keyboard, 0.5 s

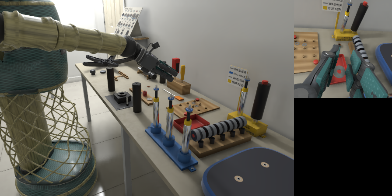R 105 279 866, 83 55 7, 9 0 -100, 23. Base. Camera 561, 0 42 91, 100 0 0

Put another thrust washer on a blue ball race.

> a41 r10 s31 q2 x3
